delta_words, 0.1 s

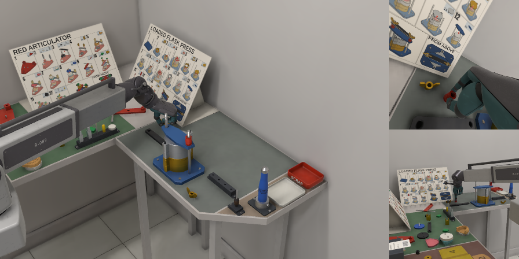R -120 1148 1664, 0 100 1, 97 0 26, 0, tips 16 35 121, 15 64 123, 6 35 83, -9 30 75, -17 31 66. Base. Camera 2029, -1 57 82, 100 1 0

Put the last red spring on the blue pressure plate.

R up 41 near 3 tipaway 0t501510497i502488497m500498496r500499497l501499496 B500500500
